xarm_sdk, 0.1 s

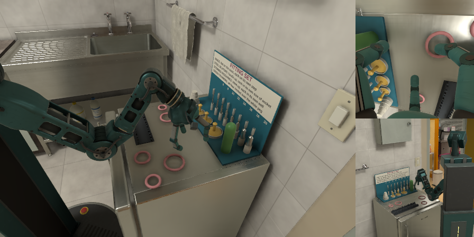R 519 242 115, 21 5 -98, -98 -8 -21, 86, tips 0 -58 153, 41 24 152, -42 24 152. Base. Camera 600 -256 588, -19 77 -61, 97 25 2
arm.set_servo_cartesian([519.2, 241.8, 114.7, -168.0, 1.8, -85.2])
arm.set_gripper_position(497)
arm.move_thumb(0.0, -58.3, 152.6)
arm.move_index(41.5, 23.9, 152.2)
arm.move_middle(-41.9, 24.2, 152.3)
base.move(0.0, 0.0, 0.0)

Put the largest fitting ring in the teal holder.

arm.set_servo_cartesian([479.6, 224.4, 81.7, -168.6, 0.8, -86.2])
arm.set_gripper_position(389)
arm.move_thumb(0.0, -49.3, 152.6)
arm.move_index(31.4, 17.9, 141.4)
arm.move_middle(-31.8, 18.2, 142.1)
base.move(-0.1, 0.0, 0.0)
